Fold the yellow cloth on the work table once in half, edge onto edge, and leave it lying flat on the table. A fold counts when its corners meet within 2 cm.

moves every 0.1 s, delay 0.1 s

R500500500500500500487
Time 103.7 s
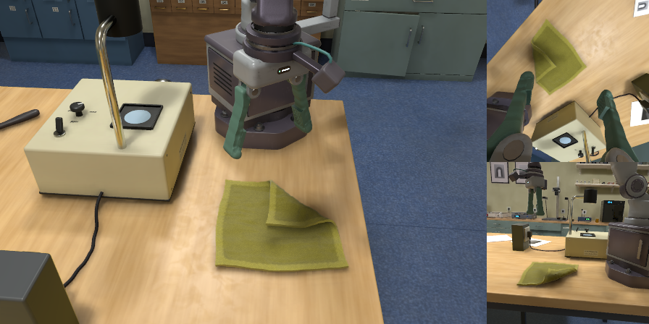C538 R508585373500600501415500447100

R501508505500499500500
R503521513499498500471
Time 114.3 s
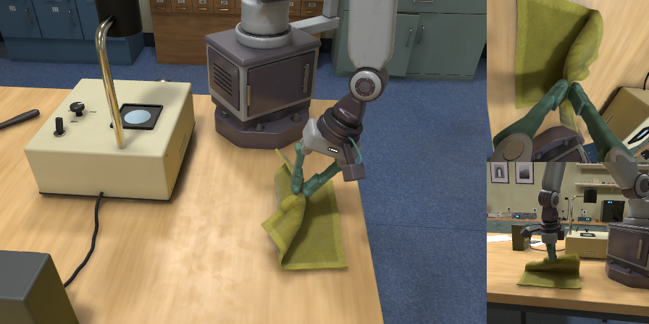C538 R525626392458591504409458503003

R512511500498499517500
R511515500499500511500
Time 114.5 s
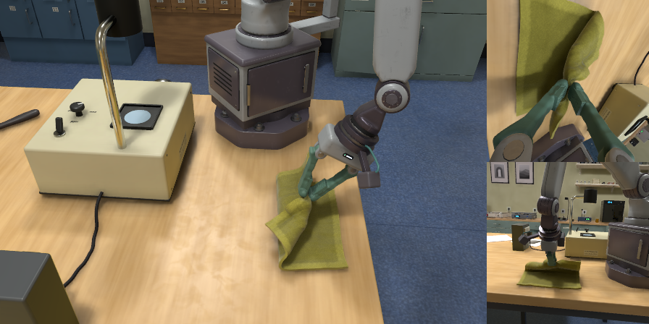C538 R527628392449586502414449503003

R510518500500500505500
R506513500
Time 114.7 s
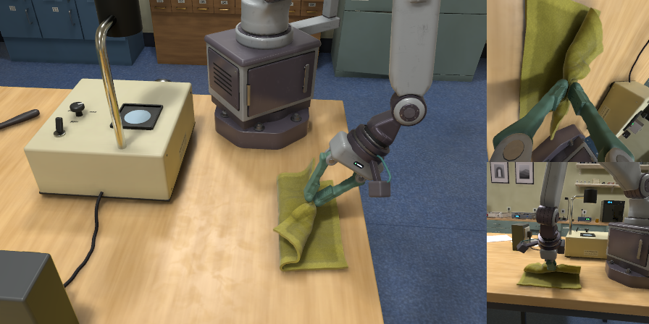C538 R530632392443582502418443503003

hold
R500500499500500500500
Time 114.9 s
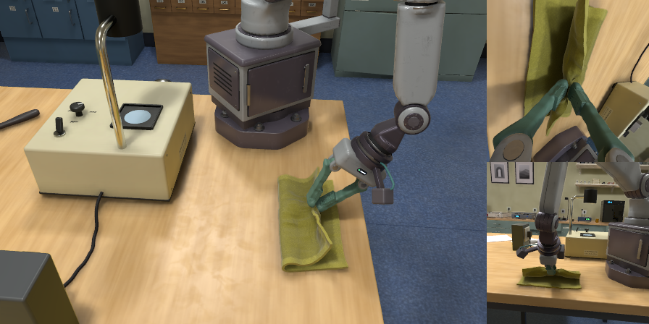C538 R530634392443582502418443503003

hold
R500500500
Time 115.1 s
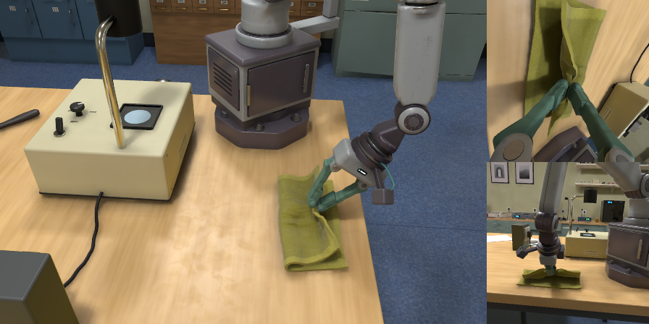C538 R530633392442582502418442503003

hold
hold
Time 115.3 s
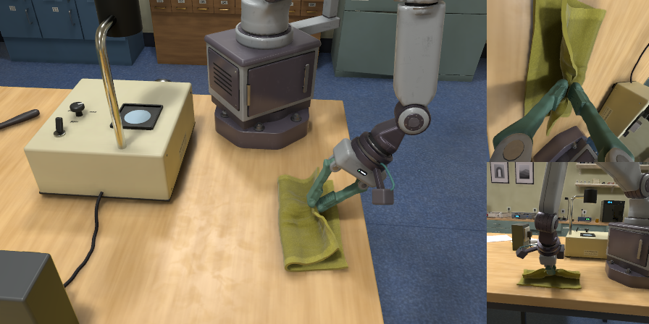C538 R530633392442582502418442503003

hold
hold
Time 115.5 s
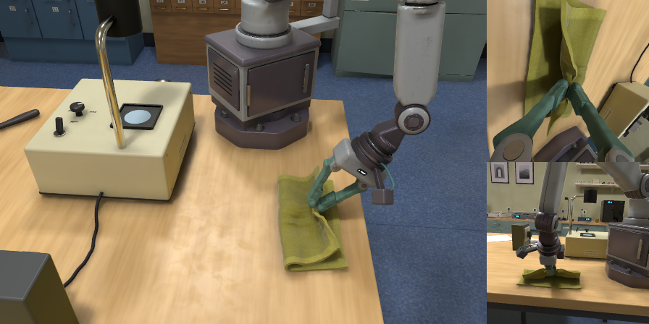C538 R530633392442582502418442503003

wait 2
R508501499
R514504499
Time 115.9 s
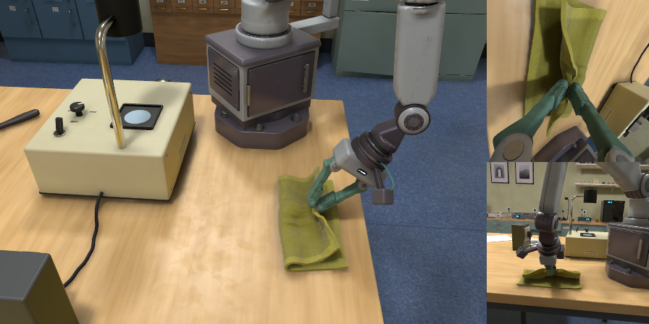C538 R532634392443582502418442503003

R512509499
R507513499500500500513
